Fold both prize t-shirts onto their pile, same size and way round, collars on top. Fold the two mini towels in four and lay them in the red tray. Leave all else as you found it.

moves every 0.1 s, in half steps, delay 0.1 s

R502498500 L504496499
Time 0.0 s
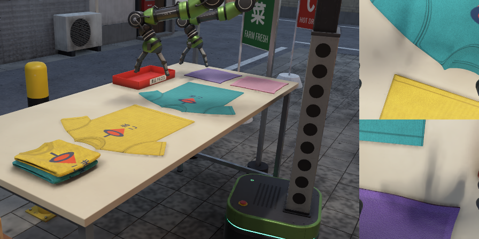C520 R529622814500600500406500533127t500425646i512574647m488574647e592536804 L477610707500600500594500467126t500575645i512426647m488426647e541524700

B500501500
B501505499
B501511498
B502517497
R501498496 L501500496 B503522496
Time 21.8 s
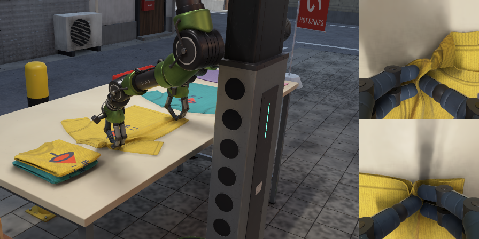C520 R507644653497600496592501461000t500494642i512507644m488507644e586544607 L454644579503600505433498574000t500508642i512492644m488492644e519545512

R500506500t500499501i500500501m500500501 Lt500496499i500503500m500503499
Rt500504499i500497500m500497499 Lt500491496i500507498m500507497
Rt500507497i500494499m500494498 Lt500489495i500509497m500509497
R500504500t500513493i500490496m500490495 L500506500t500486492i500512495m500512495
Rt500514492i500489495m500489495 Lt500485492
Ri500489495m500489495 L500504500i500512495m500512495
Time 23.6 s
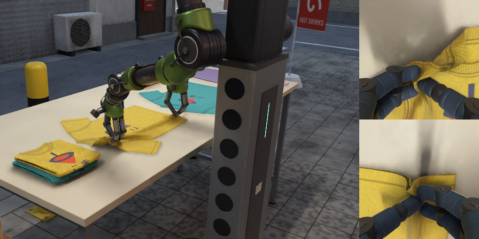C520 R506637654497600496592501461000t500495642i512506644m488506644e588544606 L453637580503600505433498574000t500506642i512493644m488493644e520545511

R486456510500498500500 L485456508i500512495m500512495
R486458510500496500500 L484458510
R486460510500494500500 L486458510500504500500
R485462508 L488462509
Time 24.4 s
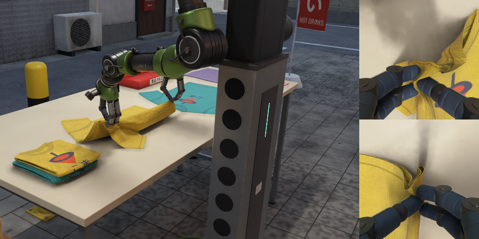C520 R502625656498600496593501464000t500495642i512506644m488506644e587544606 L449625582503600504435499576000t500506642i512493644m488493645e521545511

hold
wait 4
R498498500 L499498502
R491486506 L491486506
R484472512 L482472512
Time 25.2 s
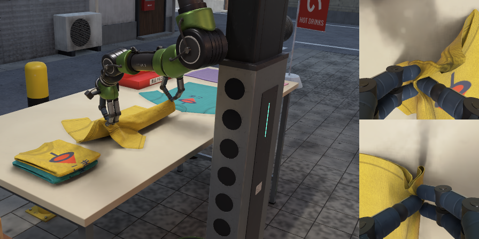C520 R501624657498600496593501464000t500495642i512506644m488506644e587544606 L449624582503600504435499576000t500506643i512493645m488493645e521545512

R475460518 L475458518
R472452521 L470452521
R469448524500498500500 L467448524
R465446527 L465448525
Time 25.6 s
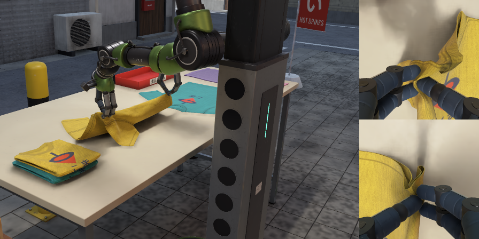C520 R497618659497600496593501464000t500495642i512506644m488506644e585545607 L445618585503600504435499576000t500506643i512493645m488493645e519546514

R460448530500494502500 L459448528500504500500
R456450531500492502500 L455450529500508500500
R452450534500490502500 L452450532502510500500
R452452534500490500500 L452452534502510500500
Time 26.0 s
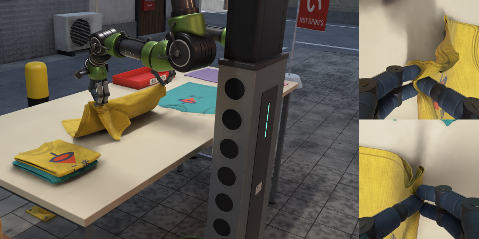C520 R489608665497600496595502468000t500495642i512506644m488506644e578548612 L437608591503600504438498578000t500506643i512493645m488493645e513549520

R451456534500492500500 L451454534
R451460534500494500500 L451458534500504500500
R452464532 L451464534
R454468531 L452468532
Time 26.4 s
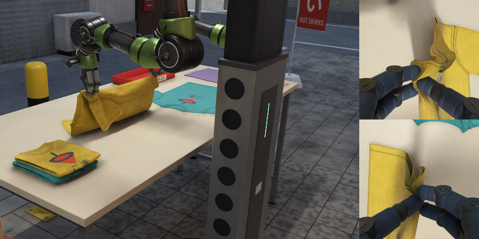C520 R481601671497600496596502472000t500495642i512506644m488506644e569551618 L429601597503600504440498580000t500506643i512493645m488493645e505552527

R457472529 L455472529
R463474525 L463474525
R475482516 L475482516
hold
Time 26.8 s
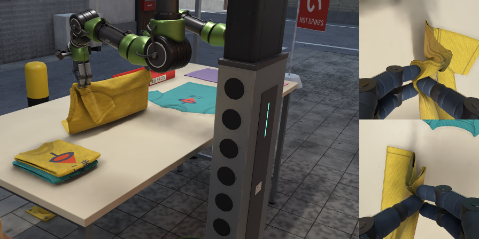C520 R474597676497600496596502472000t500495642i512506644m488506644e562553623 L422597602503600504440498580000t500506643i512493645m488493645e498553533

hold
hold
hold
hold
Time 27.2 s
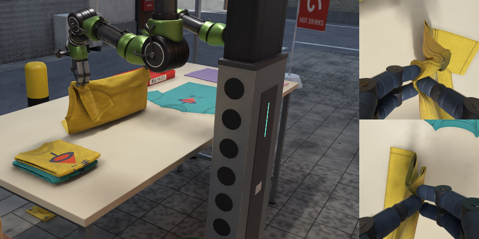C520 R474596676497600496596502472000t500495642i512506644m488506644e562553623 L421596602503600504440498580000t500506643i512493645m488493645e498553533

R502498500
L502498500
hold
L503498497
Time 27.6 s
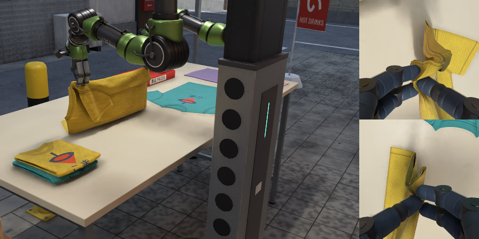C520 R474596676497600496596502472000t500495642i512506644m488506644e562553623 L421596602503600504440498580000t500506643i512493645m488493645e498553533

hold
hold
hold
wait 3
R512506491 L511506493
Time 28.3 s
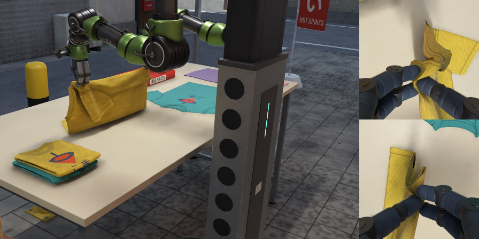C520 R474596676497600496596502472000t500495642i512506644m488506644e562553623 L421596602503600504440498580000t500506643i512493645m488493645e498553533

R521516485 L520514487500502500500
R530522479 L528522481
R532524478 L532524478
R532524478 L534526478500500502500
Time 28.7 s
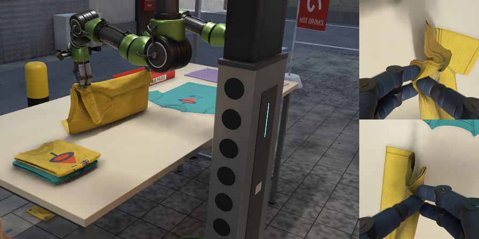C520 R476599674497600496596502472000t500495642i512506644m488506644e565552621 L424598600503600504441499580000t500506643i512493645m488493645e500553531

R530528481 L532526478
R530530481500502500500 L530530479
R530532479 L530530479500498500500
R532532478500504498500 L532534478
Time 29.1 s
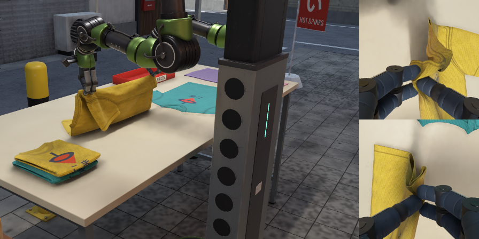C520 R482604670497600496596502472000t500495642i512506644m488506644e571551617 L429604596503600504441498580000t500506643i512493645m488493645e507551526

R532532478 L532532478500496500500
R534534478500504500500 L532534478
R532534478 L532534478500496500500
R532534478500504500500 L532534478
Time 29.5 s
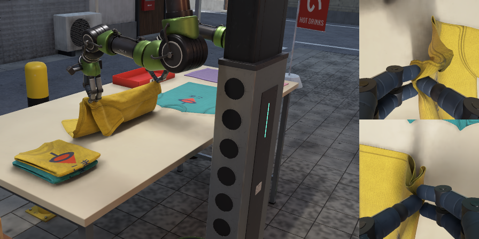C520 R487610667497600496595501470000t500495642i512506644m488506644e576549613 L435610593503600504439498579000t500506643i512493645m488493645e512550522

R530534479 L532534478500496500500
R532534478500504500500 L532532478
R530534479 L530534479
R532532478500504500500 L530532481500498500500
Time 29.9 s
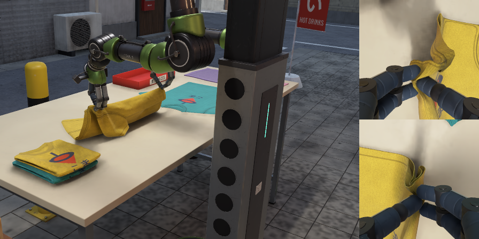C520 R491615664497600496595501468000t500495642i512506644m488506644e579548611 L439615589503600504438498578000t500506643i512493645m488493645e515548519

R530530481 L530532481500496500500
R530530481 L530530481
R526530481500502500500 L528530481
R526530481500504500500 L526530481500498500500
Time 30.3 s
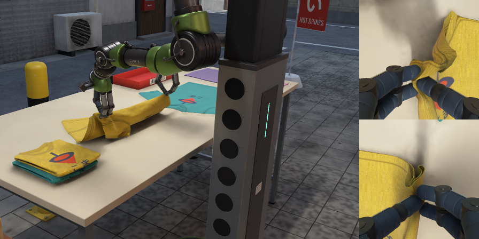C520 R497621660497600496594501467000t500495642i512506644m488506644e584545608 L445621586503600504436498577000t500506643i512493645m488493645e519546515

R525528484 L525528482
R518518488 L518518488500498500500
R511510493
hold
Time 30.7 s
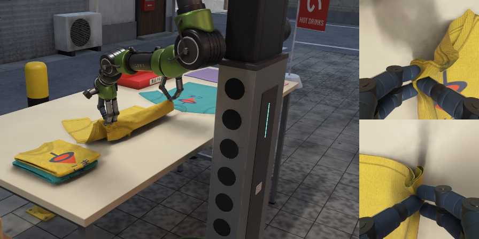C520 R501625657497600496594501465000t500495642i512506644m488506644e586544606 L448625583503600504435498576000t500506643i512493645m488493645e520545512

hold
hold
hold
hold
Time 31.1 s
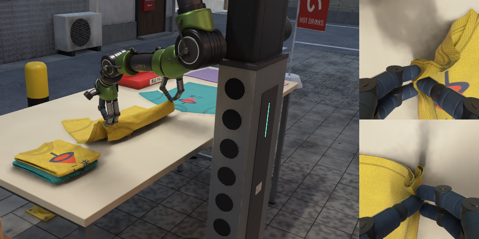C520 R501625657497600496594501465000t500495642i512506644m488506644e586544606 L449625583503600504435498576000t500506643i512493645m488493645e520545512

R498498500 L498500500
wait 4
R500500500
hold
R507506496 L507506496
R514514490 L514514490
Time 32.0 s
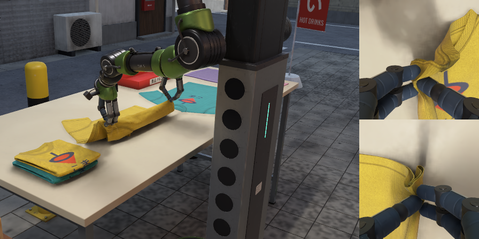C520 R501625657497600496594501465000t500495642i512506644m488506644e586544606 L448625583503600504435498576000t500506643i512493645m488493645e520545513

R522522487 L521522485
R525526484 L525524482
R528528481 L528526481
R530530481 L530528481
